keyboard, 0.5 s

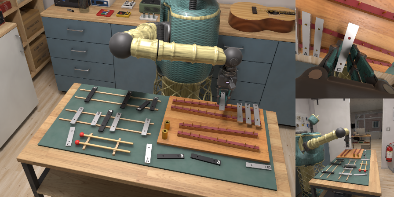R 367 846 1092, -1 100 1, -97 -1 22, 23. Base. Camera 977, 0 61 79, 100 -1 0

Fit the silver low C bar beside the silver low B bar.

> d51 f37 x10
